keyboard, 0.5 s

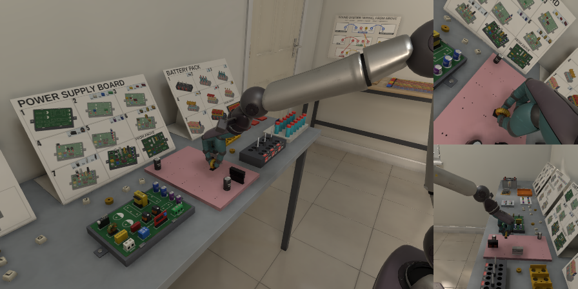R -2 399 673, -1 100 0, -79 -1 61, 0, tips 15 36 124, 16 57 125, 7 44 67, -10 40 59, -21 40 54. Base. Camera 1251, 1 45 89, 100 -2 0

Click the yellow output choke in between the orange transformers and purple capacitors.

> a75 r1 s88 i1 e2 j1 middle 0 1 -4 ring 0 1 -2 little 0 1 -2
